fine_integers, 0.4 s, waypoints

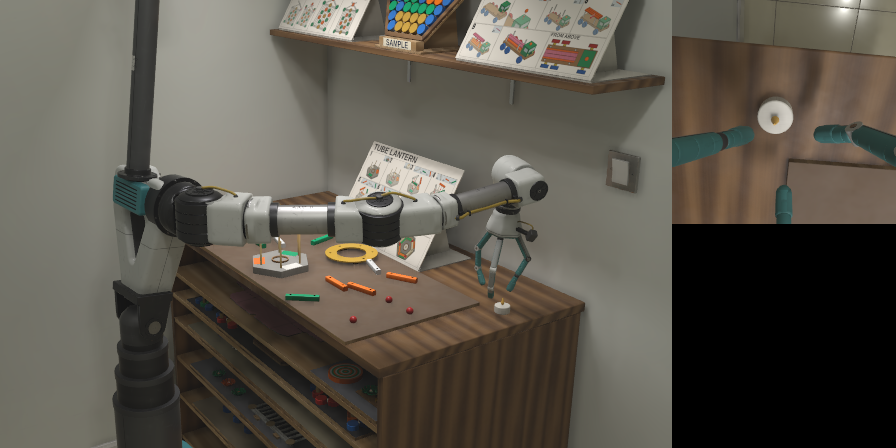R 687 -514 60, 0 12 -99, -85 52 6, 61, tips 0 -37 200, 32 18 200, -32 18 200. Base. Camera -832 -1754 863, 60 73 -32, 77 -64 0
68659,-51407,6045,-15070,26831,1552,6131,0,-3706,19952,3217,1840,19968,-3215,1840,19967,0,0,0

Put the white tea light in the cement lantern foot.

69585,-53474,5078,-14800,27734,-58,6160,0,-3725,19992,3246,1872,20000,-3247,1873,19999,1,-3,0
